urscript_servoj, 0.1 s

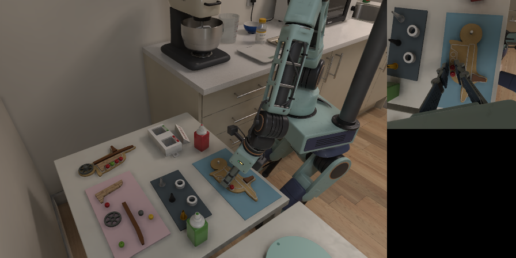R joints -41 26 2 128 -42 35 -49, 364 176 42, 23 -28 -93, -78 -63 0, 19. Torso joints 281. Base. Camera 631 734 703, -21 -77 -60, -96 27 -1
servoj([-0.7200, 0.4565, 0.0400, 2.2398, -0.7290, 0.6025, -0.8538])
rq_move(219)
set_torso([0.281])
set_base([0.000, 0.000, 0.0000])

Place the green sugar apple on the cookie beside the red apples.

servoj([-0.6719, 0.4185, 0.0762, 2.1851, -0.6790, 0.6705, -0.9681])
